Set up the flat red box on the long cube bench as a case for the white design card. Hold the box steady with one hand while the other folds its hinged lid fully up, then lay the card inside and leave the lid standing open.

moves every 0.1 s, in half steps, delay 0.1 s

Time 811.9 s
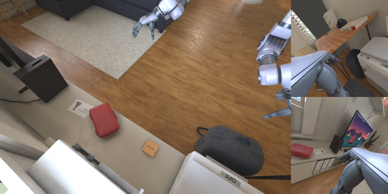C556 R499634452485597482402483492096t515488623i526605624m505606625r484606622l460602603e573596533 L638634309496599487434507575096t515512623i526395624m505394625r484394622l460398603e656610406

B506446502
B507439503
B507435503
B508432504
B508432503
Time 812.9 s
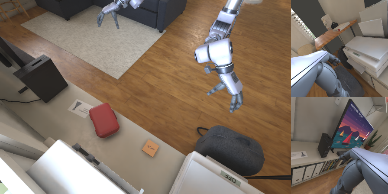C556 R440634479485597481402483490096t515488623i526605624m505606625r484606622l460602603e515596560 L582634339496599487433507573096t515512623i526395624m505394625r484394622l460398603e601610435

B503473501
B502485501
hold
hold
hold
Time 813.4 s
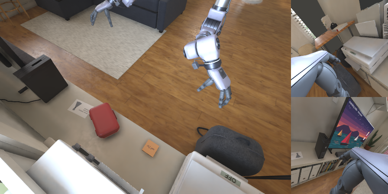C556 R436634481486597481402484490096t515488623i526605624m505606625r484606622l460602603e508596564 L578634341496599487432507573096t515512623i526395624m505394625r484394622l460398603e594610439

hold
hold
hold
R501498486496498504500t500501500i500499500m500499500r500499500 L490498498500504503500
R500494470491494508500m500498500r500498500l500499501 L476494497500508506500
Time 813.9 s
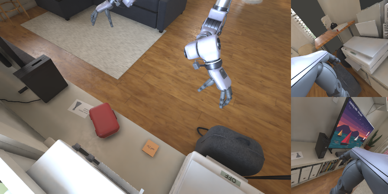C556 R435634479484596479402481489096t515489623i526604625m505606625r484606622l460602603e509596563 L576634341495599487434506575096t515512623i526395624m505394625r484394622l460398603e594610439

R503488444486488515500t500506502i500496501m500496500r500497500l500498501 L456488494500516508500
R504484424482484522500t500504501i500496501m500499500r500499500l500499500 L440486490498522513500
R508482407479482524500m500496500r500496500l500498501 L428482489498526515500
R511482404480480526500t500507501i500496501m500499500r500495500l501496502 L426482489499528517500
R515480403484478528500t500501500i500499500r500499500l500501500 L423482489500530518500
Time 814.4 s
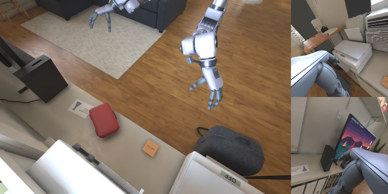C556 R437629457470587462411460479090t515496625i525599626m505602625r484600622l461598605e522604546 L559629338480597488451500587096t515512623i526395624m505394625r484394622l460398603e586609438

R516480405489476526500t500503500i500496500m500497500r500498500l500500501 L424482488499528517500
R520482406490474528500m500495500r500496500l500499500 L423482489498528518500
R520482409493472528500t500504500i500496500m500495500l501497502 L420482489498528518500
R521484416496472528500m500495500r500496500l501495502 L421482490500530518500
R523482418496472528500t500508501i500497500m500498500r500495500l501494503 L421482487500530518500
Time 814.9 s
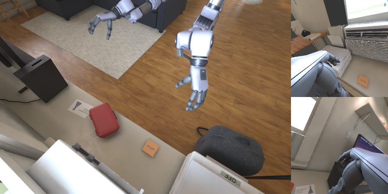C556 R442624433459576449430438464080t515500625i525594626m505595625r485595622l462595607e530608529 L538625336463593495476495597096t515512623i526395624m505394625r484394622l460398603e579607435

R523484418493470525500t500499500i500501500r500499500l499504498 L420482486498530518500
R524484419488468519500t500502500i500498500m500497500r500497500l499504499 L423482489498528518500
R524484419485466516500t500501499i500497500m500495500r500497500l500499500 L423482489499528517500
R524482419482466513500t500502499m500495500r500495500l501495502 L421482487500528518500
R524482419481468512500t500503500i500497500m500495500r500496500l501494503 L423482486499528520500
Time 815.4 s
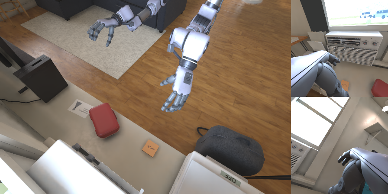C556 R449618411465562430454424455073t515503624i525591626m505590625r485590622l462593607e526610519 L516620333449586506502495600096t515512623i526395624m505394625r484394622l460398603e572602427

R525482423481468512500t500505500i500497500m500495500r500496500l501493502 L423484486498528518500
R526480428485468513500i500497500r500497500l501493502 L423484486499528517500
R528480429489468518500t500504500i500497500m500496500r500496500l500498501 L420484486499528517500
R528480432492470524500i500496500l500499499 L420482486499528517500
R529482439494472527500t500503500m500497500r500497500l500500499 L423484486499528517500
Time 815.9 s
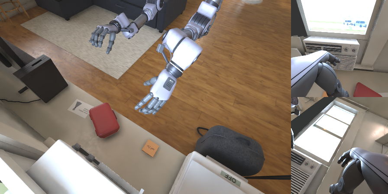C556 R456613393475550417476414455062t515509625i524586626m505585625r486585622l464584611e519611507 L497615330441578518526498597096t515512623i526395624m505394625r484394622l460398603e566596417

R528484442496474528500i500496500l500500499 L423482486499530520500
R527486443499474528500t500509500i500496500m500497500r500497500l500500498 L423482486499528520500
R528486445499474528500t501522497i499489499m500493499 L426484486499526517500
R528486448499474528500t499501500i500499500m500498500r500498500l499504498 L430486488499524514500
R525488456499478523500i500501500l500500499 L448490490499518511500
